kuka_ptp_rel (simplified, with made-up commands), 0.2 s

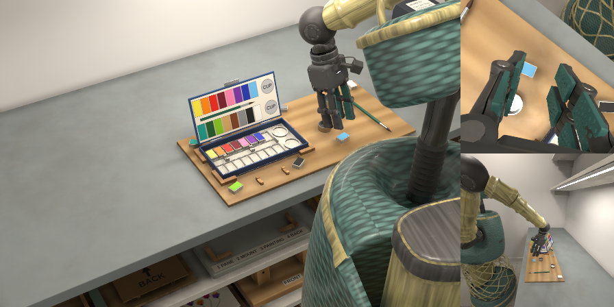R joints 141 17 38 114 -39 -70 18, 577 -87 843, -27 -20 -94, -59 81 -1, 38. Torso joints 417. Camera -638 466 1827, 75 -18 -64, -23 -97 -1

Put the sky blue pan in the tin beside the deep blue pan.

PTP_REL {A1 0.25, A2 1.44, A3 -1.78, A4 1.10, A5 0.49, A6 1.37, A7 3.57}
